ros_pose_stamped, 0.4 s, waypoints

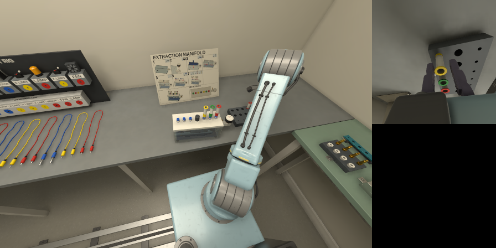R 480 -427 69, 0 0 -100, -100 6 0, 29. Base. Head -15 52. Camera 13 165 608, 60 -16 -79, -26 -97 0
pose: {position: {x: 0.4798, y: -0.4268, z: 0.0689}, orientation: {x: 0.686, y: -0.728, z: 0.000, w: 0.000}}
gripper: {position: 0.0285}
base: {forward: 0.0000, left: 0.0000, turn_left: 0.000}
head: {pan: -0.262, tilt: 0.906}

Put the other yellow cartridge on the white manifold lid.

pose: {position: {x: 0.4779, y: -0.4263, z: 0.0689}, orientation: {x: 0.685, y: -0.728, z: 0.000, w: 0.000}}
gripper: {position: 0.0000}
base: {forward: 0.0001, left: -0.0004, turn_left: -0.001}
